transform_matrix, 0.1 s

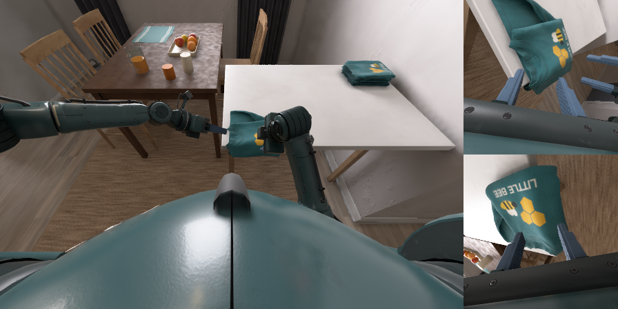R 466 -112 864, 51 9 -85, -86 5 -51, 53. L 515 48 861, 26 -77 -58, -61 -60 52, 53. Base. Head 0 54. Camera 102 0 1285, 58 0 -81, 0 -100 0
right matrix: -0.002 -0.858 0.513 0.466 -0.995 0.054 0.087 -0.112 -0.102 -0.510 -0.854 0.864; gripper: 0.053
left matrix: 0.752 -0.606 0.260 0.515 -0.217 -0.599 -0.770 0.048 0.623 0.523 -0.582 0.861; gripper: 0.053
base: 0.000 0.000 0.000
head: 0.001 0.948

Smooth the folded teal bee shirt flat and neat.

right matrix: 0.014 -0.897 0.442 0.474 -0.989 0.052 0.137 -0.106 -0.146 -0.439 -0.887 0.865
left matrix: 0.679 -0.706 0.203 0.527 -0.343 -0.549 -0.762 0.047 0.649 0.448 -0.615 0.861
